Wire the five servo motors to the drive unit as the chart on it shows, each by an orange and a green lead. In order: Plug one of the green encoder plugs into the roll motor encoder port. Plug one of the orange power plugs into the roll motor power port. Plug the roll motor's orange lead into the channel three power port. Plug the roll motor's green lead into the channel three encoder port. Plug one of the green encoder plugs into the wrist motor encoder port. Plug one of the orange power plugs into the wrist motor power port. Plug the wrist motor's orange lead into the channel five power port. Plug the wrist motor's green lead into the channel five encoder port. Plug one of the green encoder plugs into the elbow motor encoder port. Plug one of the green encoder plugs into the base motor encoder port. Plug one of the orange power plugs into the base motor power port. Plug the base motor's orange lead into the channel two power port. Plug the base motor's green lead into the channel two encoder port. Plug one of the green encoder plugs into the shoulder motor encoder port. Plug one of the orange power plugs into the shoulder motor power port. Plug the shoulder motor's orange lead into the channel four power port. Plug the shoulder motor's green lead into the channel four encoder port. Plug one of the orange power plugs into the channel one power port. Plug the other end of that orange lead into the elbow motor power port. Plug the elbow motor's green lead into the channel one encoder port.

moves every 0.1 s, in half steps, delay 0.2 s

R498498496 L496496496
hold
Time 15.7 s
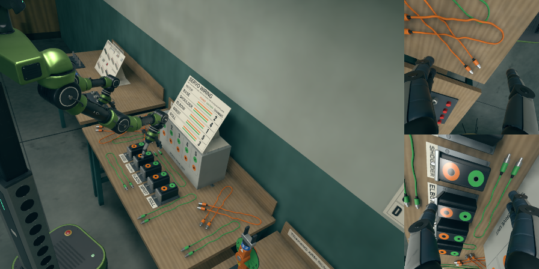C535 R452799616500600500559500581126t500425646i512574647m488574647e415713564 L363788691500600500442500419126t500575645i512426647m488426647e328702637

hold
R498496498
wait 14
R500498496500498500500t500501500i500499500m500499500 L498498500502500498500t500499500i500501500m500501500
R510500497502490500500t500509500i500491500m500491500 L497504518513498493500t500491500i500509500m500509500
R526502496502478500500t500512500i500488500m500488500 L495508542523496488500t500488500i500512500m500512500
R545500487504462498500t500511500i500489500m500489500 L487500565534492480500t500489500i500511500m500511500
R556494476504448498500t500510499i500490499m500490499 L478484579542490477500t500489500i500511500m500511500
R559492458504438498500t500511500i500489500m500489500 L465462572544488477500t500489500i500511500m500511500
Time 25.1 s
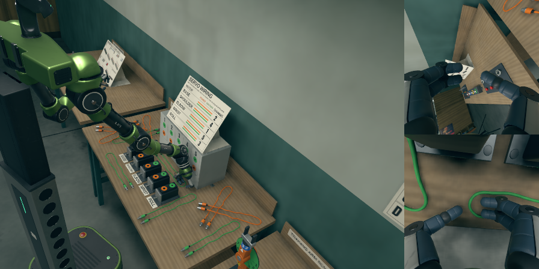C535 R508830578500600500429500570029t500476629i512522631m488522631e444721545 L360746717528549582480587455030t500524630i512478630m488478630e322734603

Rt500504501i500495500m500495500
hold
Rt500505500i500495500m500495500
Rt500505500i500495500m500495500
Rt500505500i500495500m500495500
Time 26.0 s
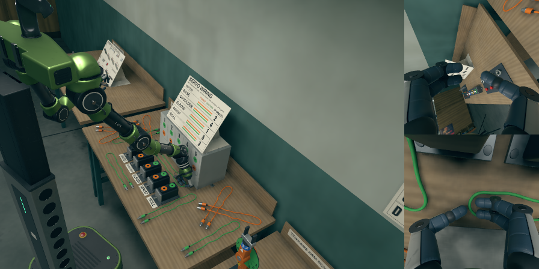C535 R508830578500600500429500570011t500485629i512513631m488513631e444721545 L361746717528550582480587454030t500524630i512478630m488478630e322734603

Rt500505500i500495500m500495500
Rt500505500i500495500m500495500
Rt500505500i500495500m500494500
Rt500505500i500494499m500494499
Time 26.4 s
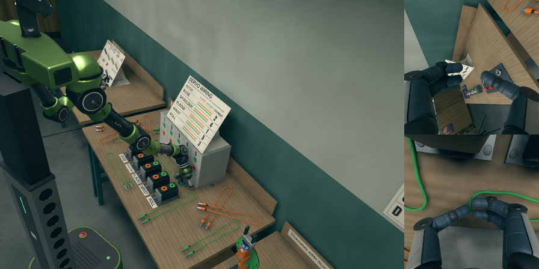C535 R508830578500600500429500570002t500489629i512508631m488509631e444721545 L360746717528549582480587455030t500524630i512478630m488478630e322734603

R496500496t500500499i500494499m500494499
R496500496t500502499i500498499m500498499
Rt500510494i500493495m500492495
Rt500517488i500488491m500487491
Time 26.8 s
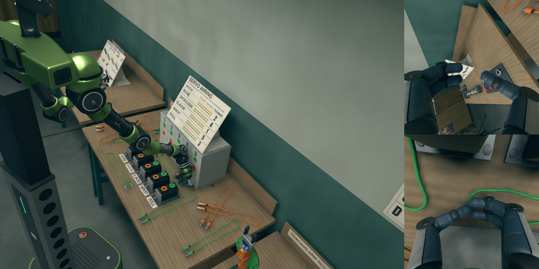C535 R508830579500600500429500570000t500491630i512505632m488505632e444721545 L360746717528550582480587454030t500524630i512478630m488478630e322734603

Rt500521482i500483487m500483487
Ri500484488
Rt500519484
Rm500484489
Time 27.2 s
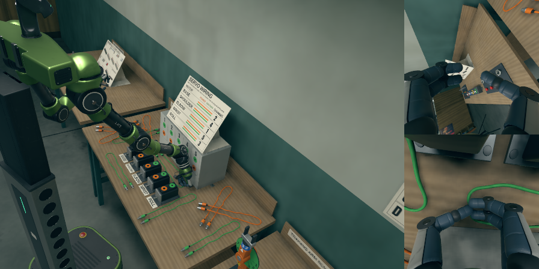C535 R508830578500600500429500570000t500493628i512504630m488504631e444722545 L361746717528550582480587454030t500524630i512478630m488478630e322734603

R498498498
hold
R498500498
hold
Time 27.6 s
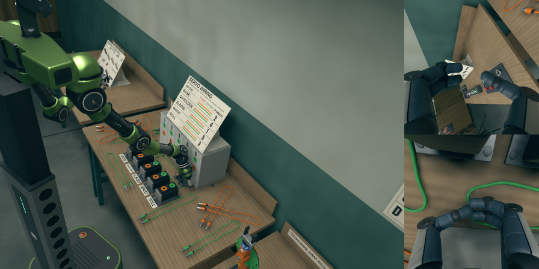C535 R508830578500600500429500570000t500494628i512504630m488504630e444721545 L361746717528550582480587454030t500524630i512478630m488478630e322734603

hold
hold
hold
hold
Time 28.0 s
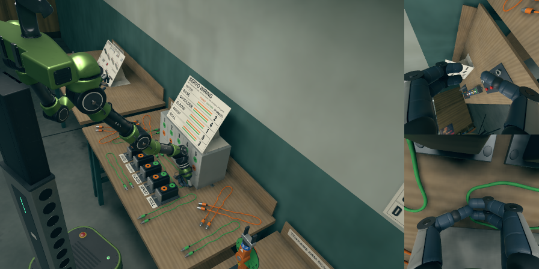C535 R508830578500600500429500570000t500494628i512504630m488504630e444721545 L360746717528550582480587454030t500524630i512478630m488478630e322734603

hold
hold
R498488498
R498476496498498498500
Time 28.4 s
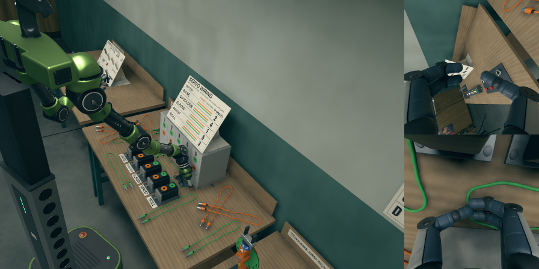C535 R508830578500600500429500570000t500494628i512504630m488504630e444721545 L360746717528550582480587454030t500524630i512478630m488478630e322734603

R498458494496496496500
R496442494494494496500
R492426495492494493500
R488412499491492489500
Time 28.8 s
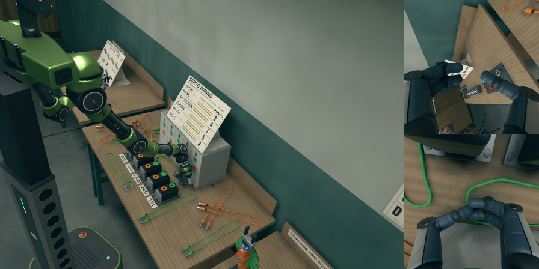C535 R508826578501600499428502569000t500494628i512504630m488504630e440725542 L361746717528550582480587454030t500524630i512478630m488478630e322734603

R483398507487490483500
R479386516482488477500
R472380526480488472500
R467378534480486468500
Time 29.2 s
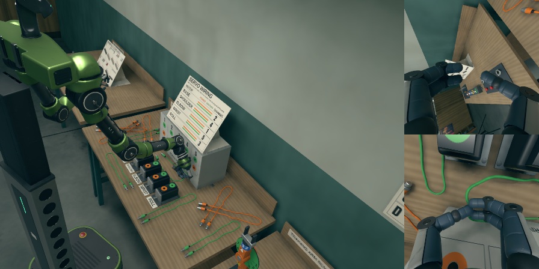C535 R506811578509599493425511565000t500494628i512504630m488504630e431731536 L360746717528550582480587454030t500524630i512478630m488478630e322734603

R463380539482488469500
R461384543484488469500
R458388549488490471500
R456392555492490471500
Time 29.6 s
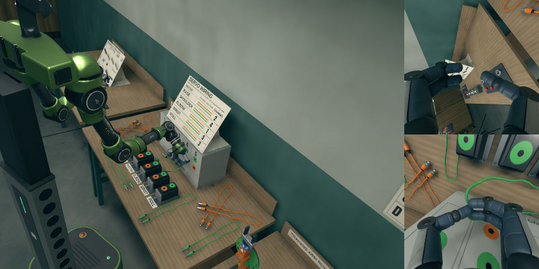C535 R501790584527595483424532557000t500494628i512504630m488504630e422734534 L360746717528550582480587454030t500524630i512478630m488478630e322734603

R453396563494490471500
R449402568494490471500
R444408574496490470500
R442414578496490470500
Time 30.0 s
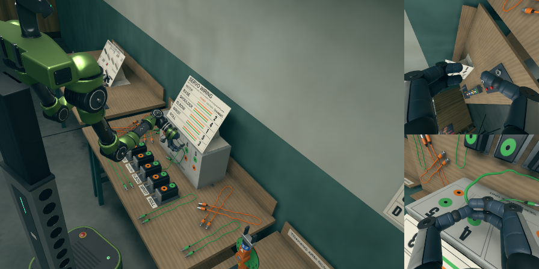C535 R494772594544588481428547550000t500494628i512503630m488504630e417734536 L360746717528550582480587454030t500524630i512478630m488478630e322734603

R438422582496490470500
R438428586496490472500
R435434590496490472500
R435438590498490474500
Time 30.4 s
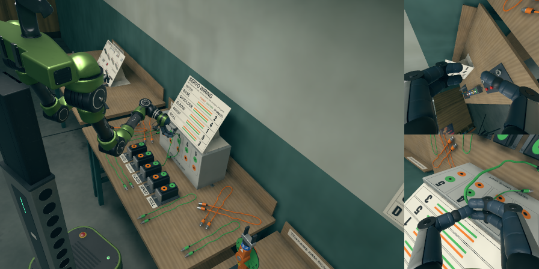C535 R484757608560578482435561545000t500494628i512503630m488504630e413733542 L360746717528550582480587454030t500524630i512478630m488478630e322734603

R440444582498490476500
R445450572497492480500
R453452563497492484500
R460452555497494488500
